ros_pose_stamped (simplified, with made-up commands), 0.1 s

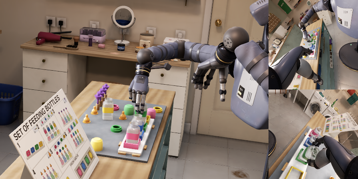R 461 -237 120, 0 0 -100, 45 89 0, 43, tips 15 17 124, 24 75 125, 6 75 125, -10 43 56, -22 41 51. L 370 200 342, 0 0 -100, -9 100 0, 96, tips 15 12 123, 21 -106 124, 4 -106 125, -13 -107 122, -28 -104 102. Camera 1022 1429 784, -29 -91 -32, -96 28 7
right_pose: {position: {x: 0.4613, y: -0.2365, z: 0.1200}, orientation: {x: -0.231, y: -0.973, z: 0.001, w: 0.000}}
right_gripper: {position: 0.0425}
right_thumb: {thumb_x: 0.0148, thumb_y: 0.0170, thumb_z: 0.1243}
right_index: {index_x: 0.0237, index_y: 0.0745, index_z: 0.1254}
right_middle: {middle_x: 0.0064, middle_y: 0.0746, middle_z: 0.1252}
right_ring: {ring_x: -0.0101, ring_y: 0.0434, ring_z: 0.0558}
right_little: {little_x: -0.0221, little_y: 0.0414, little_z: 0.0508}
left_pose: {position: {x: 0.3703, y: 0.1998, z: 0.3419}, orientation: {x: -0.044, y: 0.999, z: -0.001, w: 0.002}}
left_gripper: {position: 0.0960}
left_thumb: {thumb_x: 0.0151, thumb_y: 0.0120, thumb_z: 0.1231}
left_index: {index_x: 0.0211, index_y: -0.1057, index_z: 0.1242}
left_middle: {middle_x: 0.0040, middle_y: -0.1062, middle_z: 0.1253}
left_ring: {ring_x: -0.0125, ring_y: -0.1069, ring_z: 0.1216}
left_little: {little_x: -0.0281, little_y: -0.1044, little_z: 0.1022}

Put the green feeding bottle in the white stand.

right_pose: {position: {x: 0.4610, y: -0.2360, z: 0.1020}, orientation: {x: -0.231, y: -0.973, z: 0.002, w: 0.001}}
right_gripper: {position: 0.0280}
right_thumb: {thumb_x: 0.0162, thumb_y: 0.0391, thumb_z: 0.1193}
right_index: {index_x: 0.0226, index_y: 0.0631, index_z: 0.1234}
right_middle: {middle_x: 0.0056, middle_y: 0.0632, middle_z: 0.1222}
right_ring: {ring_x: -0.0104, ring_y: 0.0428, ring_z: 0.0560}
right_little: {little_x: -0.0216, little_y: 0.0415, little_z: 0.0512}
left_pose: {position: {x: 0.3702, y: 0.1999, z: 0.3419}, orientation: {x: -0.044, y: 0.999, z: -0.001, w: 0.002}}
